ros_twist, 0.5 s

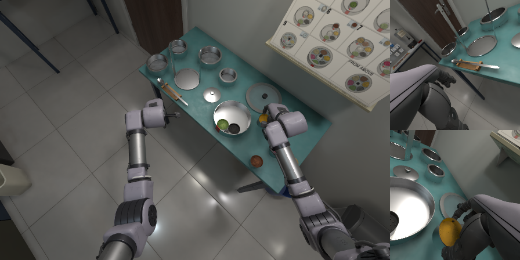R 465 -415 912, 0 0 -100, 93 -37 0, 34, tips 15 13 124, 23 79 125, 5 45 63, -12 43 56, -28 40 50. L 622 36 893, 0 1 -100, -100 -1 0, 96, tips 15 12 123, 26 -105 124, 5 -106 125, -16 -106 122, -40 -102 103. Base. Camera 214 -14 1674, 35 -9 -93, -26 -97 0

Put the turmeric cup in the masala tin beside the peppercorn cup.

right_twist: {linear: {x: 0.068, y: 0.126, z: -0.034}, angular: {x: 0.00, y: 0.00, z: -0.47}}
right_gripper: {position: 0.019}
right_thumb: {thumb_x: 0.000, thumb_y: 0.000, thumb_z: 0.000}
right_index: {index_x: 0.000, index_y: -0.002, index_z: 0.000}
right_middle: {middle_x: 0.000, middle_y: 0.000, middle_z: 0.000}
right_ring: {ring_x: 0.000, ring_y: 0.000, ring_z: 0.000}
right_little: {little_x: 0.000, little_y: 0.000, little_z: 0.000}
left_twist: {linear: {x: 0.000, y: 0.000, z: 0.000}, angular: {x: 0.00, y: 0.00, z: 0.00}}
left_gripper: {position: 0.096}
left_thumb: {thumb_x: 0.000, thumb_y: 0.000, thumb_z: 0.000}
left_index: {index_x: 0.000, index_y: 0.000, index_z: 0.000}
left_middle: {middle_x: 0.000, middle_y: 0.000, middle_z: 0.000}
left_ring: {ring_x: 0.000, ring_y: 0.000, ring_z: 0.000}
left_little: {little_x: 0.000, little_y: 0.000, little_z: 0.000}
cmd_vel: {linear: {x: 0.000, y: 0.000}, angular: {z: 0.000}}
